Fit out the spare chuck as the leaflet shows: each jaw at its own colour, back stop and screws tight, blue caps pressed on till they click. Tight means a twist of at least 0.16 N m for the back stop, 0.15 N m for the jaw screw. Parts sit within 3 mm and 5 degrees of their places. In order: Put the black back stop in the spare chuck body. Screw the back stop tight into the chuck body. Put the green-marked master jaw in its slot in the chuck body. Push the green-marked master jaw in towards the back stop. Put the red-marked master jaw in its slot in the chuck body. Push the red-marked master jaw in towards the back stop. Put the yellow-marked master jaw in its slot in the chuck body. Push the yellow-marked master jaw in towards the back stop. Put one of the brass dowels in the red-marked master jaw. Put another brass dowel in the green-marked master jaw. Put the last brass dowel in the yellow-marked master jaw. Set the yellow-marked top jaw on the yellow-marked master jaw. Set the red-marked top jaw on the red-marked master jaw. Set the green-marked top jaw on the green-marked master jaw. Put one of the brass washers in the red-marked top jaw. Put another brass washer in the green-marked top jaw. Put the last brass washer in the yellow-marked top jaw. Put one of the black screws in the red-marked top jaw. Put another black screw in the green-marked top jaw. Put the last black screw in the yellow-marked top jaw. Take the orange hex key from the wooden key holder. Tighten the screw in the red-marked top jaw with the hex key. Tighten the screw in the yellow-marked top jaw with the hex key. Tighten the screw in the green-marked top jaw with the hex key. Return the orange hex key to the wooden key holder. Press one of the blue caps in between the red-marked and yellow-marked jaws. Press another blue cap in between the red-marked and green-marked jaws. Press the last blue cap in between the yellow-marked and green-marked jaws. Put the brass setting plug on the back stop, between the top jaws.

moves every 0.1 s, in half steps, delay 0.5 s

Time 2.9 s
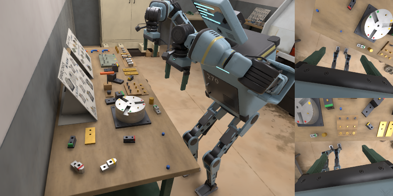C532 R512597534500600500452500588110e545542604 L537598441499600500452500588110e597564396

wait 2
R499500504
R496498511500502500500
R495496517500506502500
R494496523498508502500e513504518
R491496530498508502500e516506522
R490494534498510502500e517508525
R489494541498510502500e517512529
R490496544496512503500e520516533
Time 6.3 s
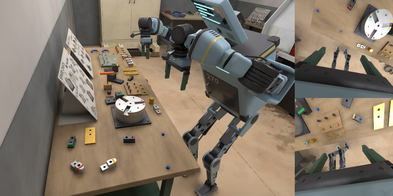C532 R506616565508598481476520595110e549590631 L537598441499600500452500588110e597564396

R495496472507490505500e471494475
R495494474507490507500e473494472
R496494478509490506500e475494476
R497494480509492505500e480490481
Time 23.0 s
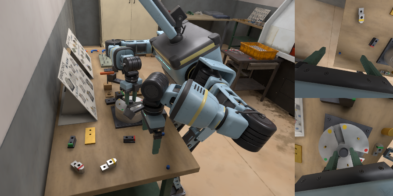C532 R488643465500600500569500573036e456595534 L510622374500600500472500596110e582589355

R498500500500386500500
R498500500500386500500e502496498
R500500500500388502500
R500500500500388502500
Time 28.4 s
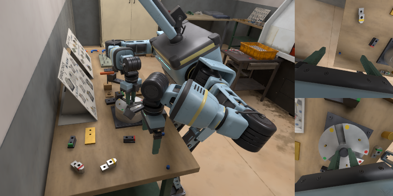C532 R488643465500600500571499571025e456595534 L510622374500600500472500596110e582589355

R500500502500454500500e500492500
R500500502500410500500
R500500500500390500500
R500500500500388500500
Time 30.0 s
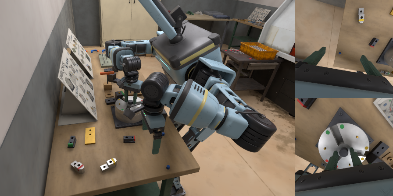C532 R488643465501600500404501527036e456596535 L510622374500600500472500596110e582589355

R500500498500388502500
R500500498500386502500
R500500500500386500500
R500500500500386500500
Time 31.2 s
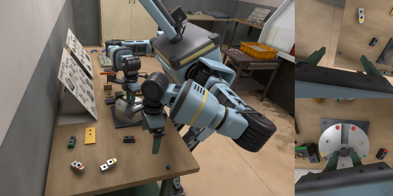C532 R487643465501600500559500419036e456595534 L510622374500600500472500596110e582589355

hold
hold
hold
hold
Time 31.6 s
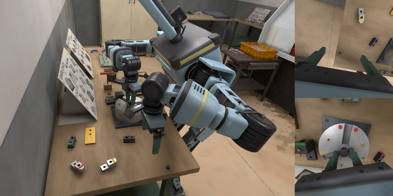C532 R487643465501600500562500422035e456595534 L510622374500600500472500596110e582589355

R500500500500548500500
R498500502500594500500
R498500502500612500500e499496504
R498500502500614500500
R500500502500614500500
R500500502500614500500e498498502
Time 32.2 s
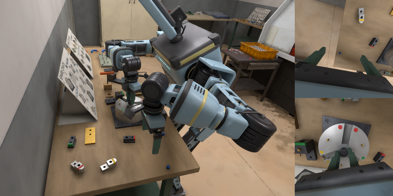C532 R487643465501600500559500420026e456595534 L510622374500600500472500596110e582589355

R500500502500614500500
R500500502500614500500
R500500502500612500500e500498500
R500500502500612498500
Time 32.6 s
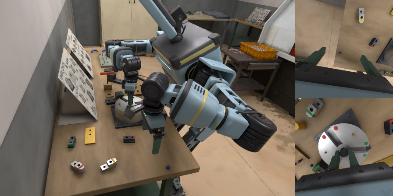C532 R487643465500600500481500402026e456595535 L510622374500600500472500596110e582589355

R500500502500614498500
R500500502500614500500e500498500
R500500502500614500500
R500500502500614498500
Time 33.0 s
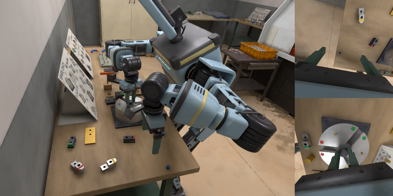C532 R487643465500600500414500449026e456595534 L510622374500600500472500596110e582589355

R500500502500614498500e499498504
R500500502500614500500
R500500502500614500500
R500500502500612498500
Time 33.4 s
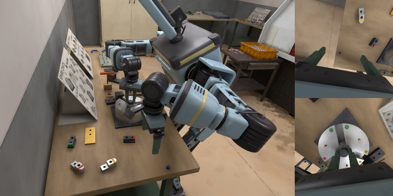C532 R487643465500600500405500531026e456595534 L510622374500600500472500596110e582589355

R500500500500612498500e500498500
R500500500500614500500
R500500500500614500500
R500500500500606500500
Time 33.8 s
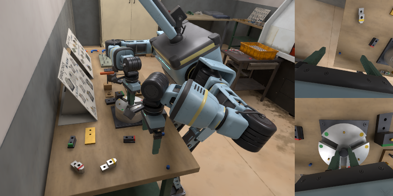C532 R488643465500600500460500592026e456595534 L510622374500600500472500596110e582589355

R500500500500566500500e498496502
R500500500498524500511
hold
R500500500500500500500
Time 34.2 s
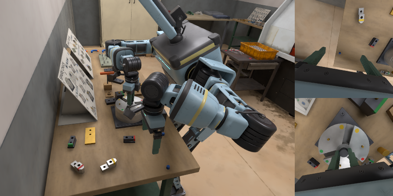C532 R488643465500600501542499591026e456595534 L510622374500600500472500596110e582589355

hold
R500500500500492500500
R502500500500454500500
R502500502500412500500
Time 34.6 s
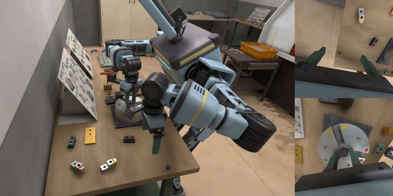C532 R488644465500600500574500567037e456595534 L510622374500600500472500596110e582589355

R500500502500390500500
R498500500500386500500
R500500500500386502500e500494500
R500500500500388502500
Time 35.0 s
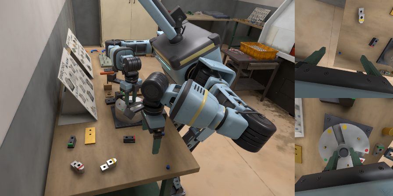C532 R488643465500600500569500572037e456595534 L510622374500600500472500596110e582589355

R500500500500388500500
R498500500500388500500
R498500502500386500500
R500500502500386502500e500496500
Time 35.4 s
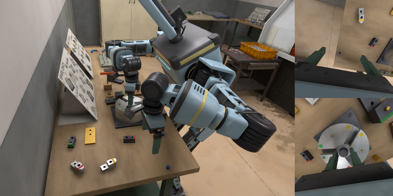C532 R488644465501600500497500600037e456596535 L510622374500600500472500596110e582589355

R500500500500386502500
R500500500500388502500
R500500500500388500500
R498500500500386500500
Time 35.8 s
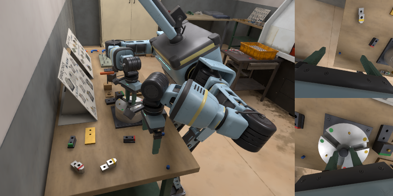C532 R488643465500600500431501572037e456595535 L510622374500600500472500596110e582589355

R498500498500386502500e500494500
R500500498500388502500
R500500500500388502500
R500500500500386500500
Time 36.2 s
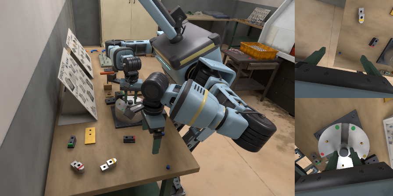C532 R488644465500600500401500486037e456595535 L510622374500600500472500596110e582589355

R500500500500386500500
R500500498500386502500
R500500498500388502500e501494496
R500500500500396500500
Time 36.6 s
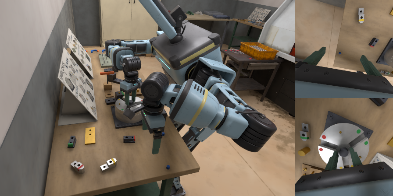C532 R487643465500600500445500417037e456595535 L510622374500600500472500596110e582589355

R500500500500434500500
R500500500500474500500
hold
hold
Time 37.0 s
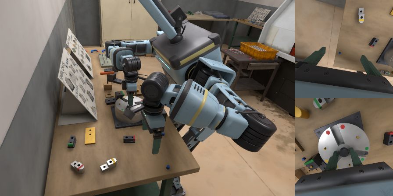C532 R487643465500600500526500403037e456596535 L510622374500600500472500596110e582589355

R500500500500502500463
hold
hold
hold
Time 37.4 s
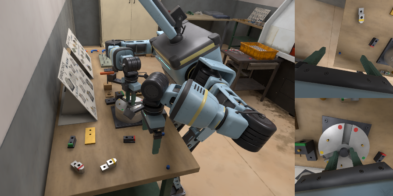C532 R487643465500600500562500422037e456595534 L510622374500600500472500596110e582589355

hold
hold
R500500502500546500500
R498500502500594500500e500496500
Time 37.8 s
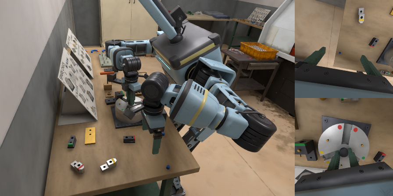C532 R487643465500600500561500421026e456595534 L510622374500600500472500596110e582589355

R498500502500614500500
R500500502500616500500
R500500502500614500500e500500500
R500500502500614498500
R500500502500614498500
R500500502500614500500e500496500
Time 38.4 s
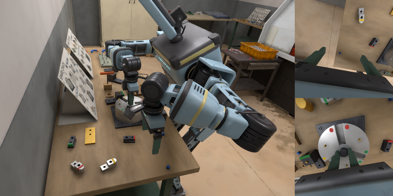C532 R487643465500600500522500402026e456595534 L510622374500600500472500596110e582589355

R500500502500614500500
R500500502500614500500
R500500502500614500500e500498500
R500500502500616498500
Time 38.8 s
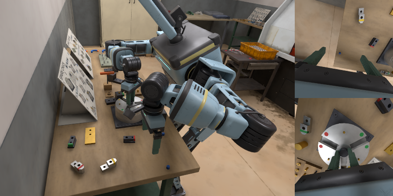C532 R487644465500600500441500419026e456595535 L510622374500600500472500596110e582589355

R500500502500614498500
R500500502500614498500e500498500
R500500502500614498500
R500500502500614498500
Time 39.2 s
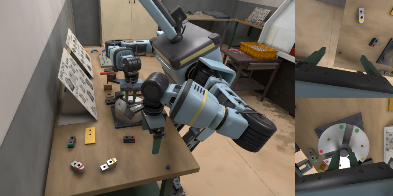C532 R487644465500600500400500491026e456595535 L510622374500600500472500596110e582589355

R500500502500616498500
R500500500500616498500e500498500
R500500500500614500500
R500500500500606500500
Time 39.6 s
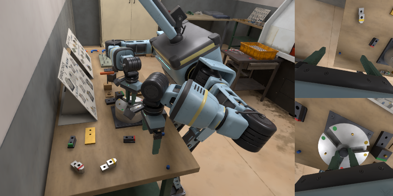C532 R488644465500600500427500569026e456595534 L510622374500600500472500596110e582589355

R500500500500568500500
R500500502500528500500
hold
hold
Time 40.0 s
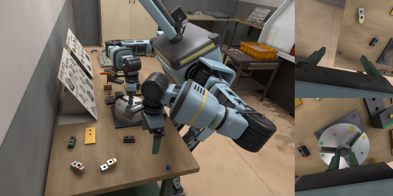C532 R488644465500600500504500600026e456595534 L510622374500600500472500596110e582589355

R500500502500502500513
hold
R500500500
hold
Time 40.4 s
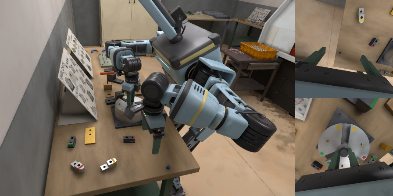C532 R488644465500600500543500590026e456596534 L510622374500600500472500596110e582589355

hold
hold
R498482502 L481506507500492500460
R496464511 L460512513500480500460
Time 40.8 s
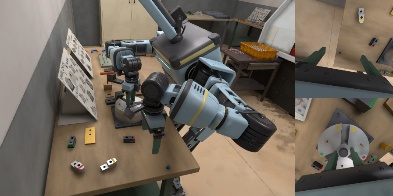C532 R488644465500600500544500590039e456596534 L510622374500600500472500596110e582589355

R487464539e490476536 L437518521500470500460
R477474567e484480568 L419522526500462500460
R469480591 L408524532498458500460
R465484602 L406526533498456500500
R463486604 L406526533500456500500
R463486604 L406526533500456502500
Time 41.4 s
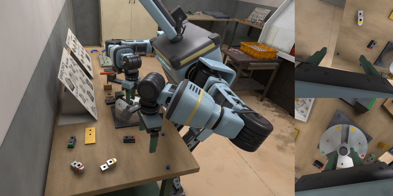C532 R487640466500600500544500590039e456594535 L506624376500600500465500594096e578588355

R464486606 L406526533498456502500e411496526
R464486606 L404524531498456500500e412496532
R464486606 L404524531500456500500e413500538
R464486606 L404526531500456502500e414506544
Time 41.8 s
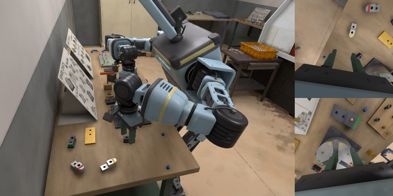C532 R481635483500600500544500590039e452591554 L487629382501600500439501579042e559586356

R463486604 L406526533498456502500e417506549
R465488604 L406526533498454502500e415504558
R464488606 L406528531498456502500
R464486606 L408532530498458502500
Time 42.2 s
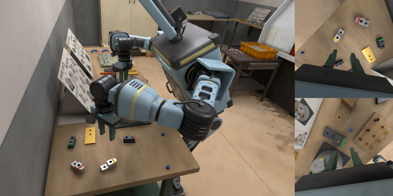C532 R474632506500600500544500590039e455592579 L467634389501600500416501555042e538586362

R463486604502500500500 L419546526500462500500
R463486604 L434554520500468500500
R464486606 L459554511498480502500
R464486606 L483544505498492502500
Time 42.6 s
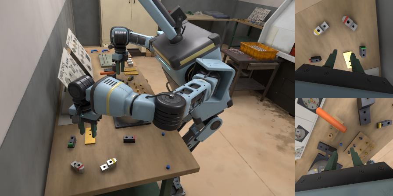C532 R466629529500600499544500590039e465591604 L447640397501600500403501524042e520587373

R467486601502500502500 L496524499
R468486595
R475490576
R481494554
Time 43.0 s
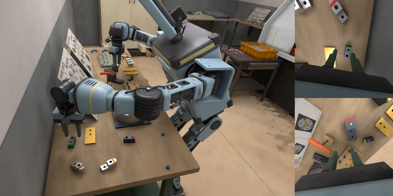C532 R459626551501600499543500590039e481592622 L430649403501600500400501496042e505592388

R489496528
hold
R500500500
hold
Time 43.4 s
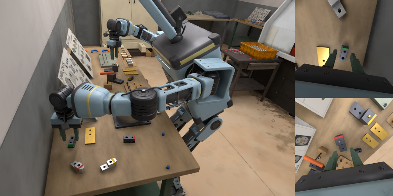C532 R452623573500600500543500590039e496591632 L427655403500600500400500492042e503595390

hold
L497516496
L496532490500498500500
L497536492
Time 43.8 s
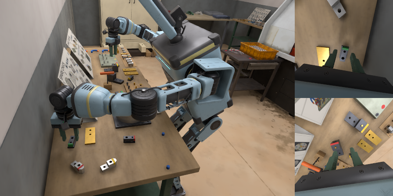C532 R449622581500600500543500590039e499591634 L427655403500600500400500492042e503595390

L500526498
L500514500
hold
hold
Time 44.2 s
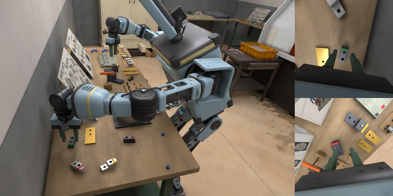C532 R449622581500600500543500590039e499591634 L427657403500600500400500492042e503595390

L500500500500500500474
hold
hold
hold
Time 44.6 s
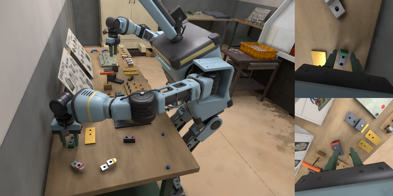C532 R449622581500600500543500590039e499591634 L427662402500600500400500491042e503598391

hold
hold
L500480500500500500495
L504454501
L514428510500502500500
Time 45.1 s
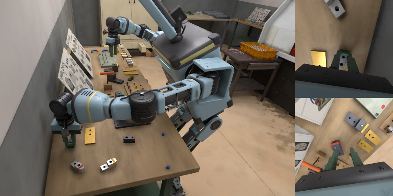C532 R449622581500600500543500590039e499591634 L427662402500600500400500491020e502598391

L527414517500506500500
L550420528502510500500
L570436538502512500500
L583458546500514500500
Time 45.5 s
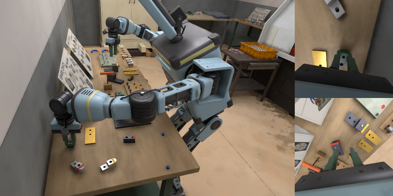C532 R449622581500600500543500590039e499591634 L427659402500600500400500491020e503598391

L588472551500516498500
L591480553502516498500e540484464
L591480553502516498500e539482469
L593482553502516498500
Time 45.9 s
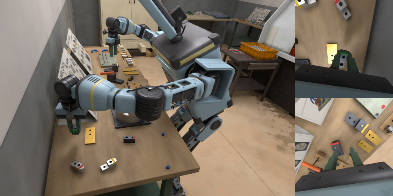C532 R449622581500600500543500590039e499591634 L435643406500600500400500497020e507590385

L593484553502516500500
L593494553502516500500
L586508550502516498500
L561534536500512498500
